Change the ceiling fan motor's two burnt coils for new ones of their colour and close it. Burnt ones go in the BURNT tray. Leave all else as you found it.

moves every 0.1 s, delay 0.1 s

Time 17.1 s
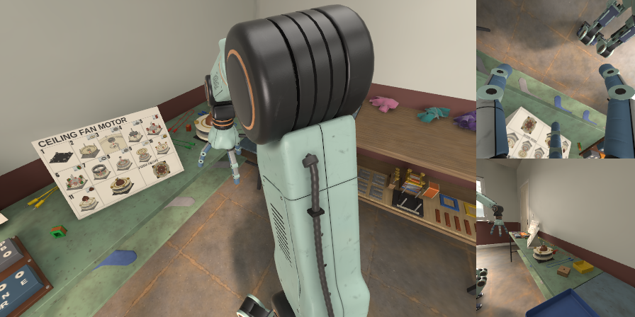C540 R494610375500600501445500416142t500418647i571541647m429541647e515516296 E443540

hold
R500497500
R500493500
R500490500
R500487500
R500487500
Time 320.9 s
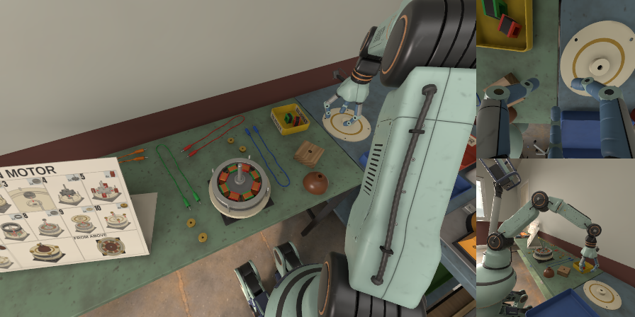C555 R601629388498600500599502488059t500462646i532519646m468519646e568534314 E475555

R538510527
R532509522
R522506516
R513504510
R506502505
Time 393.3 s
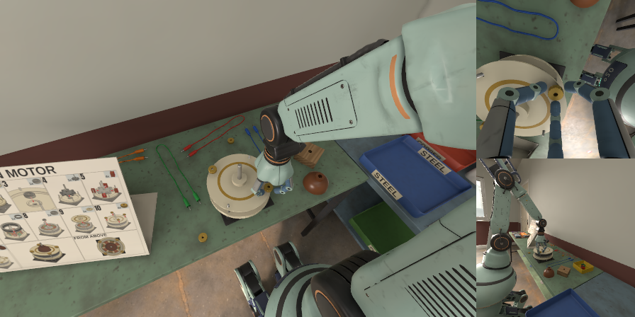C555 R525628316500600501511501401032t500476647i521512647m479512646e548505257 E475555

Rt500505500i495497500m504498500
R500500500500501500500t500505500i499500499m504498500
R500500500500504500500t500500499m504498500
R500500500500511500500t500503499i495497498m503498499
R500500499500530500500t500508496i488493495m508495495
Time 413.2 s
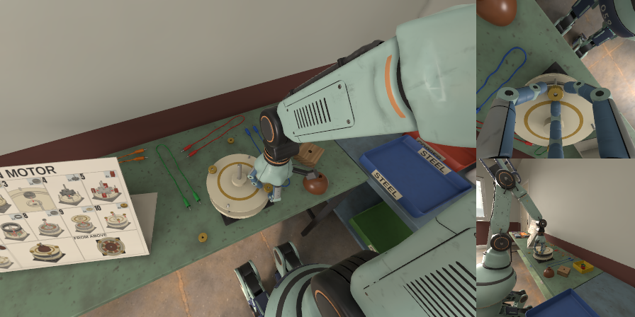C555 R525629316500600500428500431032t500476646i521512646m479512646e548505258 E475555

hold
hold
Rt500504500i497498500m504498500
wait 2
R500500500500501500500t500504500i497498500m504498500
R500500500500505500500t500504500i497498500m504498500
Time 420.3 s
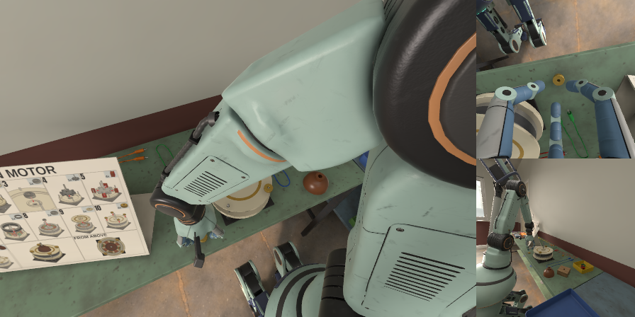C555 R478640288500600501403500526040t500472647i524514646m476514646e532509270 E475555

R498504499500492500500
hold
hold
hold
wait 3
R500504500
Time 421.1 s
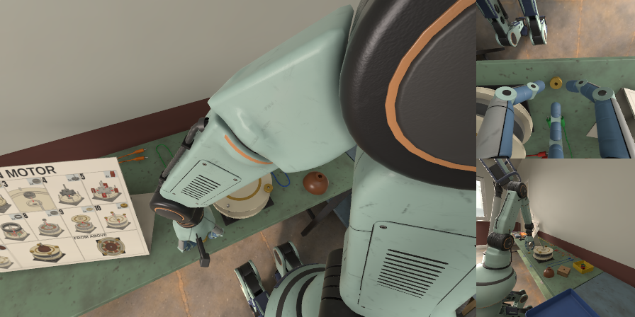C555 R477641287500600500401500516040t500472647i524514646m476514646e529510271 E475555

R500508500
R499512500
R499516500
R499516500
R500513500
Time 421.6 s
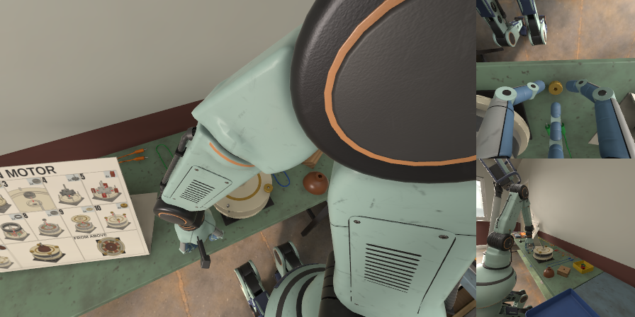C555 R477648287500600500401500516040t500472647i524514646m476514646e525512273 E475555

R500508500
R500505500
R500503501
hold
hold
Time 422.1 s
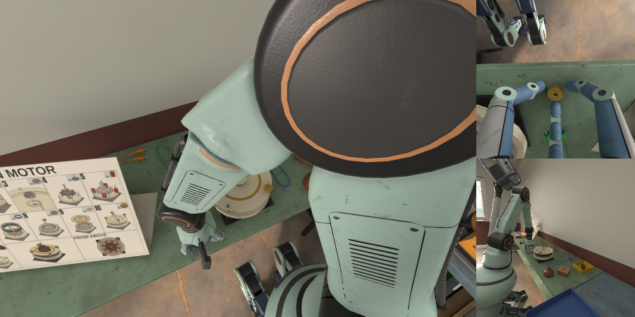C555 R477651287500600500401500516040t500472647i524514646m476514646e521514275 E475555

hold
Rt500506500i496498500m504497500
hold
Rt500506500i496498500
Rt500506500i496498500m504498500
Rt500506500i496498500m504498500
Rt500506500i496498500m504498500
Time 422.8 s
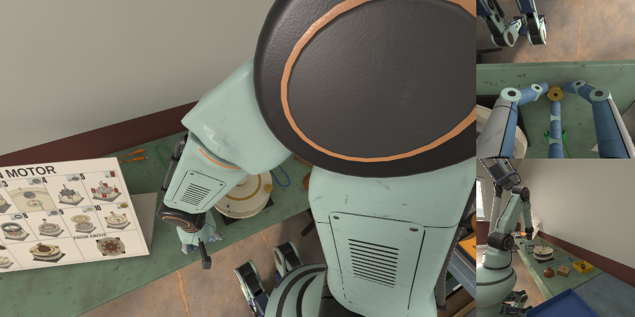C555 R477651287500600500401500516029t500479647i520511647m480511647e521514275 E475555

Rt500506500i496498500m504498500
Rt500501500i496498500m502499500
Rt500505497i494496497m506496497
Rt500509495i488493493m512493493
Rt500514493i484490490m517490490
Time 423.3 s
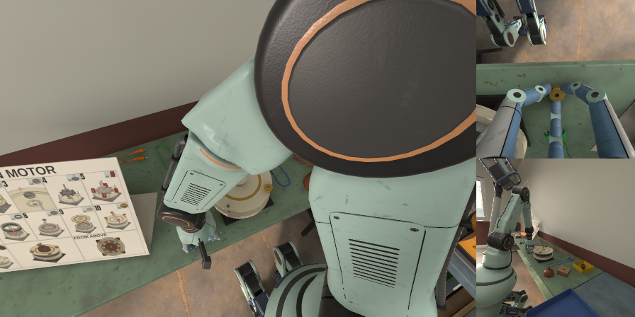C555 R477651287500600500401500516022t500483647i517510647m483510647e521514275 E475555

hold
Rm516492492
hold
hold
R500496500
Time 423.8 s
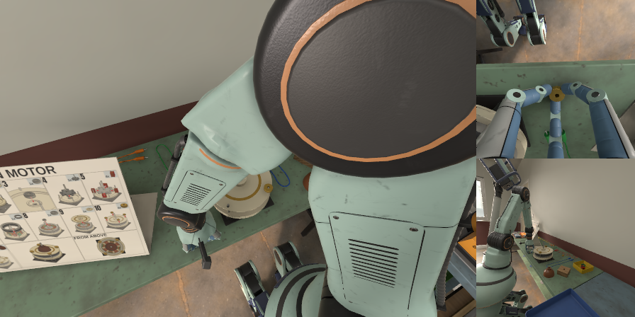C555 R477651287500600500401500516019t500485646i516509646m484509646e521514275 E475555

R500493500500499500500
R501487500500496500500
R501481501500492500500
R502475502500482500500
R504471503500471500500
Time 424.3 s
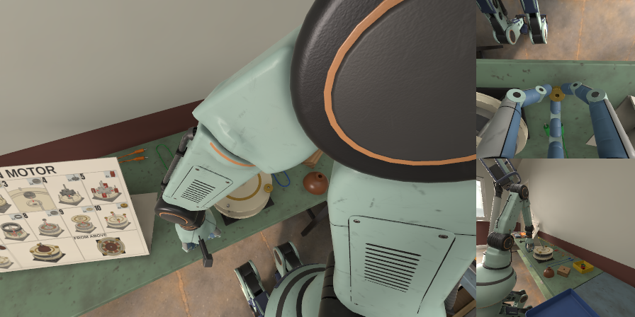C555 R477645288500600500400499510019t500485646i516509646m484509646e526512273 E475555

R506468505500461500500
R507466506500452500500
R507466506500448499500
R507467506500446499500
R509472508500446500500
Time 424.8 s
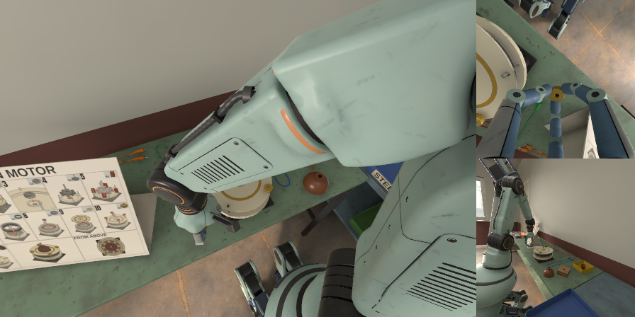C555 R481628290499600501422500438019t500485646i516509646m484509646e541507266 E475555

R513477511500446500500
R517484515500447499500
R520491518500448499500
R522497519500450500500
R521502517501456500500
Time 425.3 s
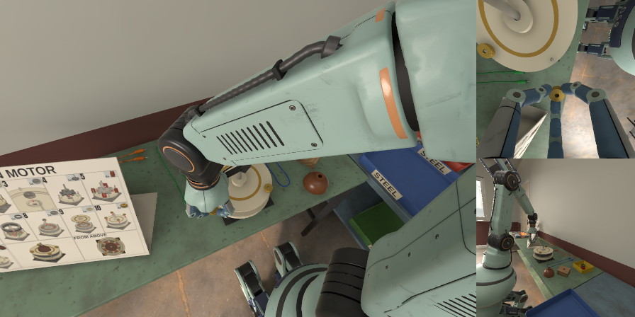C555 R489616297499600500511500401019t500485646i516509646m484509646e551505260 E475555

R517506514501466500500
R512508510500477499500
R506507505500488499500
R501505502501495500500
R500503500
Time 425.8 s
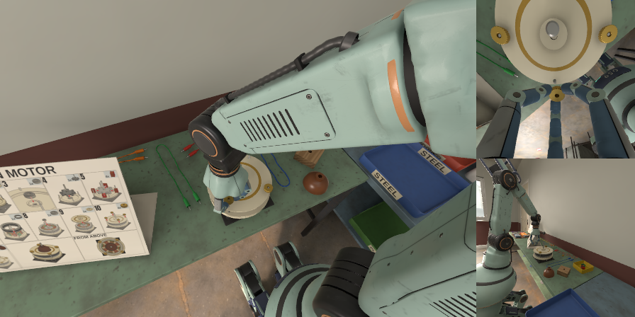C555 R497619303500600500561500421019t500485646i516509646m484509646e551505259 E475555

hold
R500500500
Rt500512494i484491491m515493492
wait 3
R499503500
R499507500
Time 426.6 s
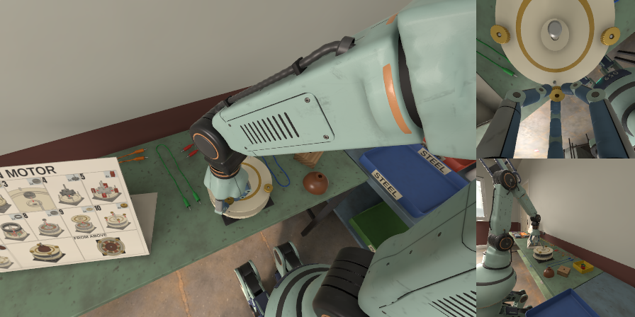C555 R497620303499600501562501422019t500485646i516509646m484509646e551505259 E475555

R498511500
R498513500
R498512500
R500509500
R500507500
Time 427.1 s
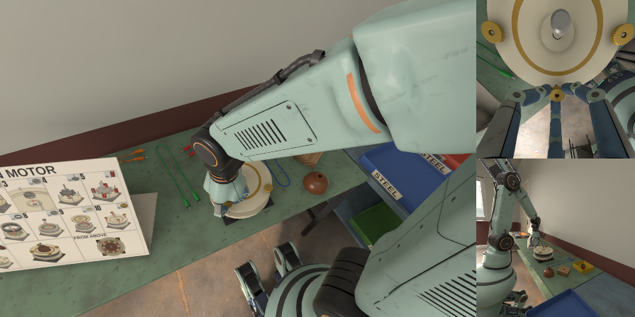C555 R496626303500600501562501422019t500485646i516509646m484509646e547505262 E475555

R500506500
hold
hold
hold
hold
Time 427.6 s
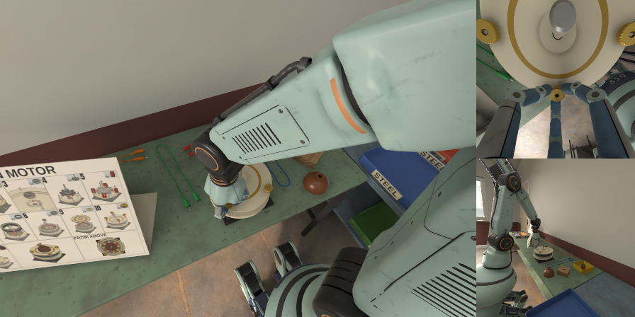C555 R496628304499600501562501422019t500485646i516509646m484509646e546506264 E475555

R501500499500524500500
R502500498500547500500
R502500498499556500500
R501500498499558500500
R501500498500559500500m514494493
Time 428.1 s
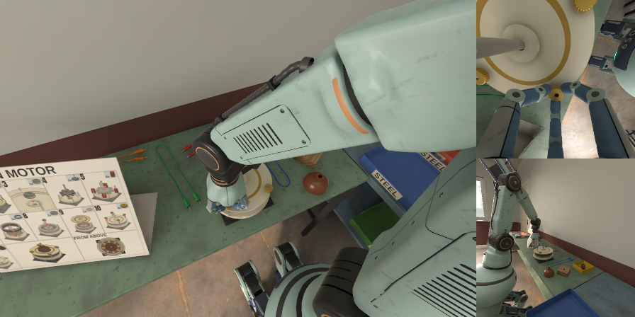C555 R496628303499600500500501400019t500484646i517508646m485509646e546506263 E475555

R500500498500560500500
R500500498500560500500
R500500498500560500500
R500500498499560500500
R499500499499560501500
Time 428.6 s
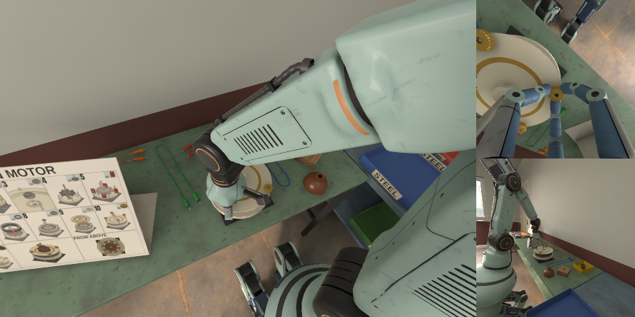C555 R497628303500600501410500456019t500484646i516508646m484508646e546506263 E475555

R499500499500560500500
R499500499500561500500
R498500499500560500500
R498500500500560501500
R499500500500559501500
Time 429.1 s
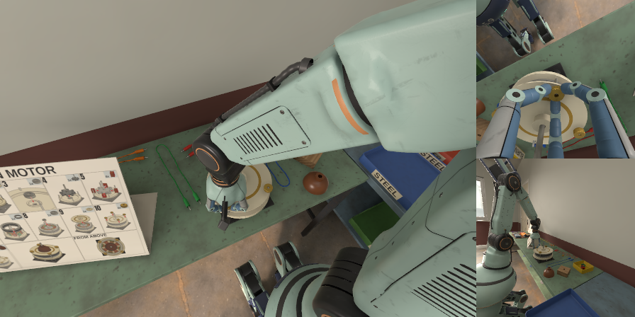C555 R497628303500600501422500563019t500484646i516508646m484508646e546506263 E475555

R499500500500559500500
R499500501500559500500
R499500501500560500500i483493491
R499500501500560500500
R499500501500559500500
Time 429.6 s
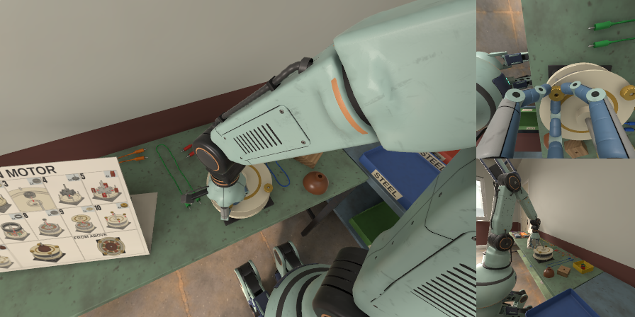C555 R496628303500600500524500597019t500484646i516508646m485509646e546506264 E475555

R500500501501559500500
R500500501501560500500
R501500501500559500500
R501500501500560500500
R501500500500558500500
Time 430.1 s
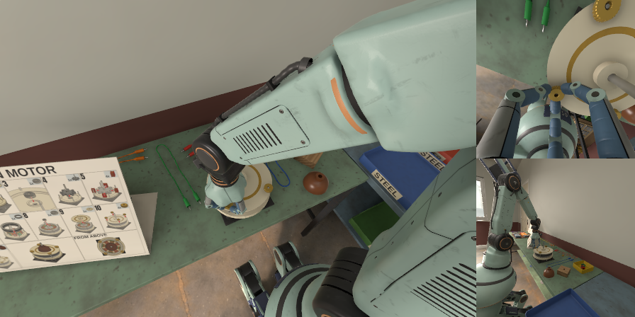C555 R496628303499600500598501521019t500484646i516508646m484509646e546506264 E475555

R501500500500555500500
R501500500500534500500
hold
hold
R501500499500500499500
